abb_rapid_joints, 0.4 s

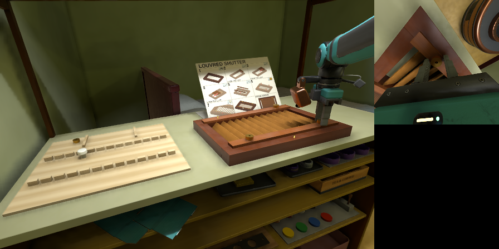R joints 18 -2 105 0 76 -96, 605 -177 66, 0 -1 -100, -98 21 0, 35. Base. Camera -43 322 346, 93 -2 -37, -4 -100 -7
MoveAbsJ [17.9,-1.9,105.4,-0.2,76.1,-95.5], vmax, fine, tool0;
g_MoveTo 34.7;
Set_base [0.0,0.0,0.0];

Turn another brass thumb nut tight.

MoveAbsJ [18.0,-1.9,105.4,0.1,76.3,-154.8], vmax, fine, tool0;
